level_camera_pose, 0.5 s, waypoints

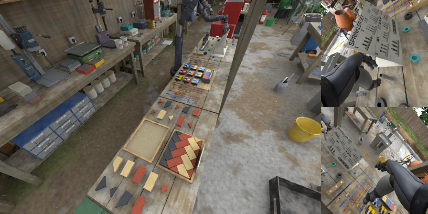R 526 420 1908, 0 100 0, 99 0 -17, 96, tips 15 -12 123, 21 106 124, 4 106 125, -13 107 122, -28 104 102. L 991 787 2381, 0 100 0, -4 0 100, 38, tips 15 -20 124, 24 -73 125, 6 -73 125, -10 -40 66, -22 -39 60. Base. Camera 959, -4 72 69, 100 5 0
R631605727500600500599500483096t500500500i500500500m500500500r500500500l500500500 L748697845500600500496500600038t500500500i500500500m500500500r500500500l500500500 B500500500

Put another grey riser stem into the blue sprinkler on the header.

L748709845500600500496500600038i500501500
